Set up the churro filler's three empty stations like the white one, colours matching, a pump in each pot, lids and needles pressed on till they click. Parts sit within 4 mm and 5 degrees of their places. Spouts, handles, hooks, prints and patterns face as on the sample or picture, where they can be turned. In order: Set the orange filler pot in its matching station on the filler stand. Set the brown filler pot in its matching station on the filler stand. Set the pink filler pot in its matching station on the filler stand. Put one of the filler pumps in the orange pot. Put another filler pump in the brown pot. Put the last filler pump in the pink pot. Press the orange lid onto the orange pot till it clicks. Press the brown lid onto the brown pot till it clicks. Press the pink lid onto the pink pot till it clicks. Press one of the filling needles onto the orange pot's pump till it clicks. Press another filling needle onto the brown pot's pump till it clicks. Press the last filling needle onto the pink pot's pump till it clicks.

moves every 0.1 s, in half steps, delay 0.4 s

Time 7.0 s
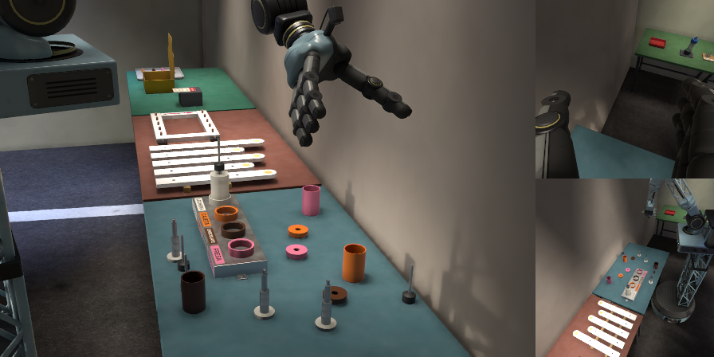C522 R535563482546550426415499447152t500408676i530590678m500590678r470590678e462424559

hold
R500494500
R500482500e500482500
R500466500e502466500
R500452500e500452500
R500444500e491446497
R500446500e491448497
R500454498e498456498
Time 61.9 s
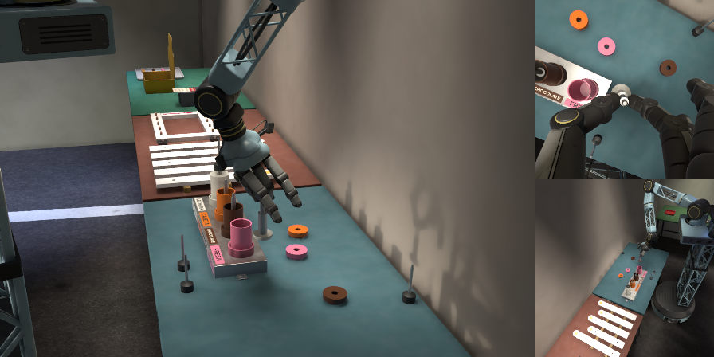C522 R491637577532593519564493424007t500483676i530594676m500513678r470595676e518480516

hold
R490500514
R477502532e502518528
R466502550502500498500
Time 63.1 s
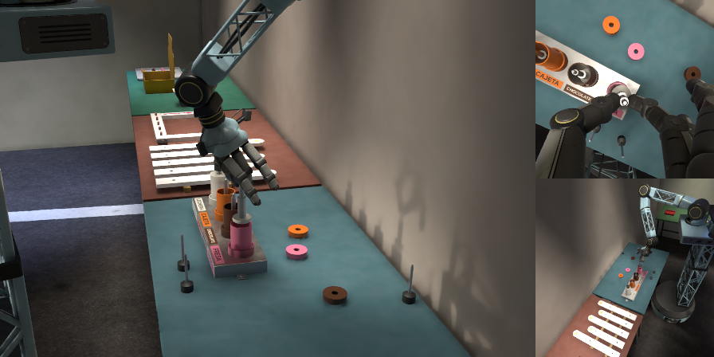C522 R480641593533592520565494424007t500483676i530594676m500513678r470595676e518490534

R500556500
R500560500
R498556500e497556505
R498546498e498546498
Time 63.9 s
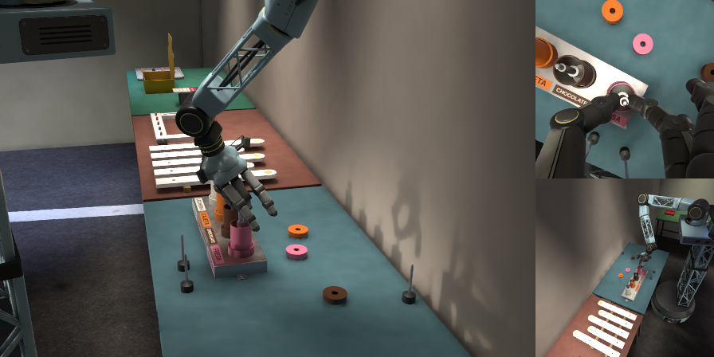C522 R480659593533592520565494424007t500483676i530594676m500513678r470595676e518508534

hold
Rt500510496m500485493
R500500500t500503499m500495498
R500498500t500499500m500500501
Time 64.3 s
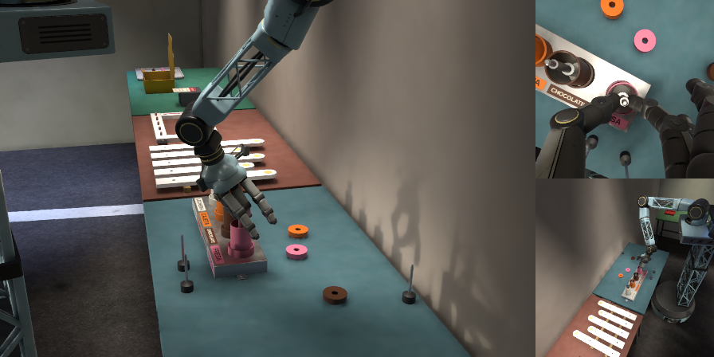C522 R480661593533592521565494424006t500483675i530594676m500513678r470595676e518510535

Rm500501500
R500498500t500499500
R500496500t500499500
R502490502t500497500i500502499m500503500r500502499
R507482507t500493500i500511495m500508500r500511494
R519480519t500490500i500516491m500511500r500517491e501474506
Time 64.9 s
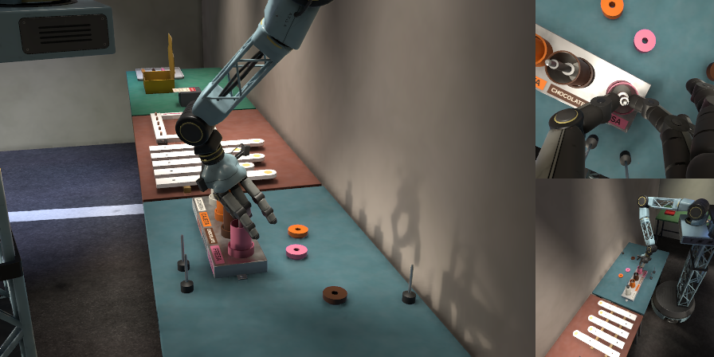C522 R480661593533592521565494424011t500481676i530594676m500515678r470595676e518510535

R532486535500498500500t500488500i500521488m500512500r500517490e500474512
R549506551502496500500t500488500i500519488m500512500r500515490e496484527
R559526563502492500500t500488500i500514490m500512500r500513490e496494535
R562542569502490502500t500488500i500507494m500512500r500510492e494512535
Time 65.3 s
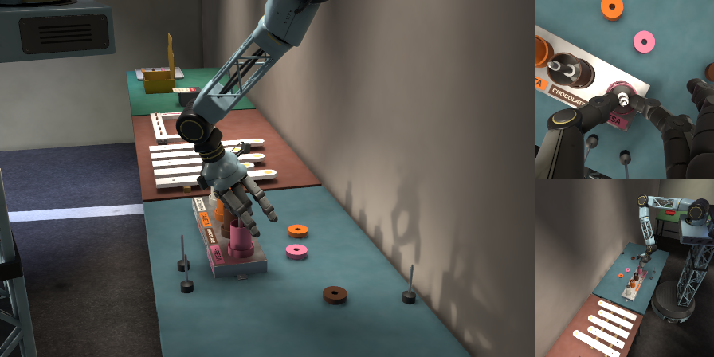C522 R481659594533592521565494424019t500477676i530600673m500520678r470600673e518506535

R562548569502490502500t500488500m500511500r500507495e492520538
R562548569504490501500t500487500i500504496m500511500e490522540
R562550569504490499500t500487500m500512500e489528542
R559552567502490502500t500490500m500510500e488534538
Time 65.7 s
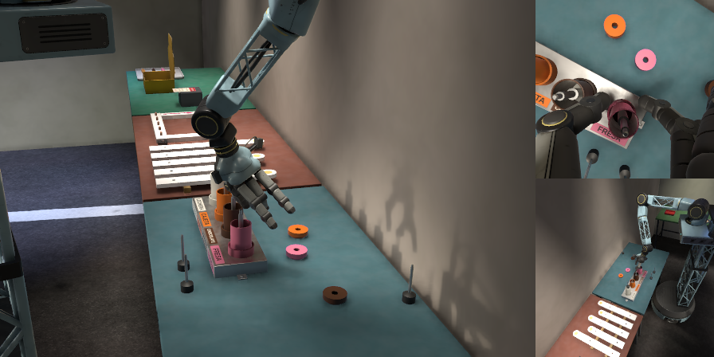C522 R493663607532592523568495427050t500462676i530621660m500536678r470621660e517505542

R559550565502490502500t500494500i500505496
R557546562502490500500
R549544553502492500500i500503497
R537532543
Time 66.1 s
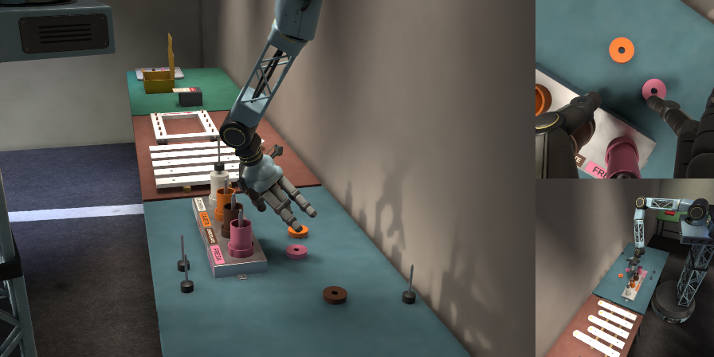C522 R504672620530592527573496432074t500450676i530622660m500547678r470625657e515511551

R525522528
R512510514
hold
R500500500
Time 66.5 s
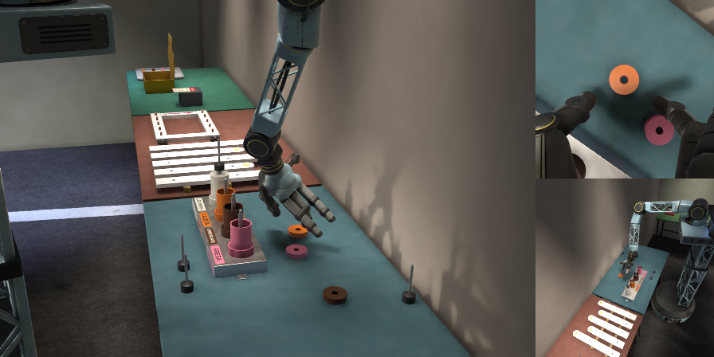C522 R515681632527592529577498436082t500446676i530625656m500552678r470624657e512516560

hold
Rt500501500m500498500
R503510504t500505500m500495500
R505522505
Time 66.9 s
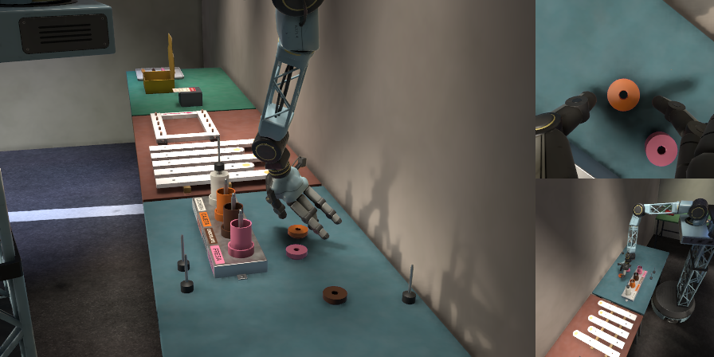C522 R517683635527592530577498436082t500446676i530625656m500552678r470624657e511517562

R505530507t500505500m500495500
R505532505t500505500m500495500
R505528503t500505500m500495500
R500522500t500505500m500495500
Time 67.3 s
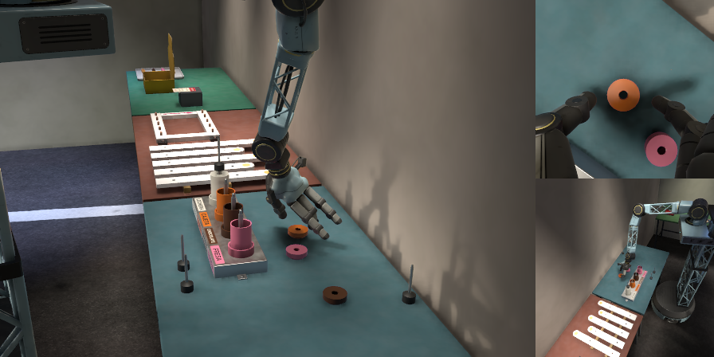C522 R518685636527592530577498436076t500449676i530625656m500548678r470624657e510519563

R500512498t500505500m500495500
Rt500505500m500495500
Rt500505500m500495500
Rt500505500m500494500
